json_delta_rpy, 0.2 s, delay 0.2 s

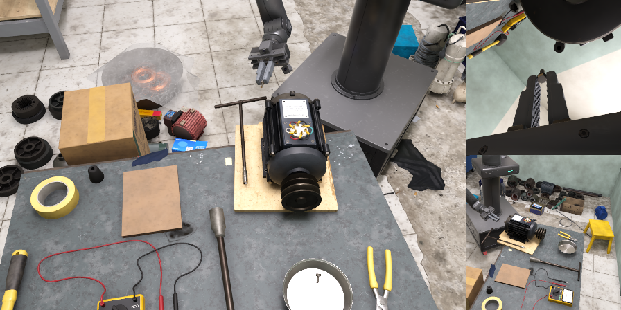R 462 -141 165, 93 36 -9, -31 88 36, 11. Camera 1180 293 871, -50 -38 -78, -59 81 -1

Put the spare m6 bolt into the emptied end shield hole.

{"arm": {"position": {"x": 8.5, "y": 10.9, "z": -0.7}, "rotation": {"roll": -0.4, "pitch": -2.5, "yaw": 4.5}, "grip": 0.05}}
